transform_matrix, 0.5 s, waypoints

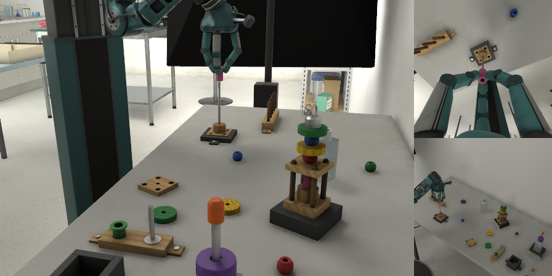R 393 131 190, -1 0 -100, -36 -93 0, 13, tips 0 -16 152, 12 7 152, -13 7 152. Base. Camera 1193 -589 372, -72 61 -33, 65 76 -1
matrix: 0.933 -0.359 -0.008 0.393 -0.359 -0.933 -0.001 0.131 -0.007 0.004 -1.000 0.190; gripper: 0.013; thumb: 0.000 -0.016 0.152; index: 0.012 0.007 0.152; middle: -0.013 0.007 0.152
base: 0.000 0.000 0.000

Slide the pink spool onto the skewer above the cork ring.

matrix: 0.933 -0.359 -0.007 0.393 -0.359 -0.933 -0.001 0.131 -0.006 0.003 -1.000 0.130; gripper: 0.000; thumb: 0.000 -0.008 0.148; index: 0.002 0.001 0.146; middle: -0.002 0.001 0.146
